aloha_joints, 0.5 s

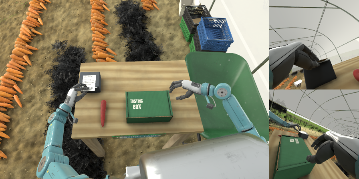R joints 30 38 -23 103 87 -57 -22, 479 -130 168, 1 54 -84, 62 66 42, 35, tips 15 22 124, 21 72 125, 4 72 125. L joints 27 38 -24 48 -9 52 72, 578 349 83, 64 -64 -43, -56 0 -83, 2, tips 15 -38 125, 21 -52 126, 4 -59 125. Torso joints 380. Base. Camera 76 132 929, 50 -6 -86, -6 -100 4
[0.466, 0.663, -0.416, 0.838, -0.161, 0.915, 1.262, 0.02, 0.015, -0.038, 0.125, 0.021, -0.052, 0.126, 0.004, -0.059, 0.125, 0.520, 0.665, -0.404, 1.794, 1.524, -0.999, -0.380, 0.37, 0.015, 0.022, 0.124, 0.021, 0.072, 0.125, 0.004, 0.072, 0.125, 0.380, 0.000, 0.000, 0.000]

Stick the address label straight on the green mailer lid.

[0.359, 0.801, -0.374, 1.183, -0.118, 0.703, 1.340, 0.00, 0.016, -0.044, 0.122, 0.021, -0.046, 0.123, 0.004, -0.056, 0.124, 0.660, 0.650, -0.524, 1.785, 1.377, -1.101, -0.341, 0.13, 0.016, 0.033, 0.122, 0.021, 0.063, 0.124, 0.004, 0.065, 0.124, 0.380, 0.000, 0.000, 0.000]
